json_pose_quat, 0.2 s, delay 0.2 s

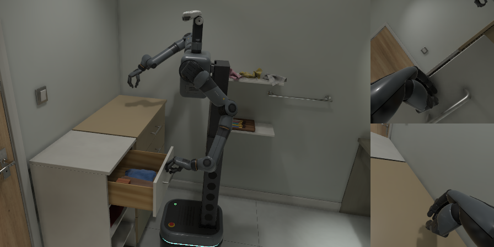R 522 -350 1133, 0 1 -100, 94 33 1, 8, tips 17 35 123, 25 59 124, 6 59 124, -14 59 120. L 135 409 886, 65 -5 -76, -76 5 -65, 5, tips 17 -36 123, 24 -58 124, 6 -57 124, -13 -40 67. Base. Camera -31 1776 1735, 6 -92 -38, -99 -9 5
{"right": {"position": [0.522, -0.350, 1.133], "rotation": [0.002, -0.577, -0.817, -0.005], "gripper": 0.008, "thumb": [0.017, 0.035, 0.123], "index": [0.025, 0.059, 0.124], "middle": [0.006, 0.059, 0.124], "ring": [-0.014, 0.059, 0.120]}, "left": {"position": [0.135, 0.409, 0.886], "rotation": [0.235, -0.638, 0.687, -0.257], "gripper": 0.005, "thumb": [0.017, -0.036, 0.123], "index": [0.024, -0.058, 0.124], "middle": [0.006, -0.057, 0.124], "ring": [-0.013, -0.040, 0.067]}, "base": [0.000, 0.000, 0.000]}

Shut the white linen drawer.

{"right": {"position": [0.523, -0.350, 1.132], "index": [0.024, 0.059, 0.124]}, "left": {"position": [0.163, 0.406, 0.887], "rotation": [0.241, -0.633, 0.687, -0.265], "gripper": 0.009, "thumb": [0.017, -0.036, 0.124], "middle": [0.006, -0.065, 0.127], "ring": [-0.013, -0.041, 0.067]}}
